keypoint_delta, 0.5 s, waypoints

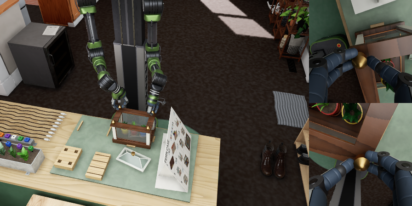R -214 1272 1294, -1 100 0, -97 -1 -24, 17, tips 0 -18 144, 12 16 146, -12 16 146. L 5 1271 1245, 1 100 1, -51 1 -86, 16, tips 0 18 144, 12 -13 145, -12 -17 146. Base. Camera 2301, 1 69 72, 100 -1 0

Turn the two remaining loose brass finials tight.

R499499499485499478520500519t500513495i500489496m500488496 L500499502496499524499500471t500484494i500510496m500514495 B500500500
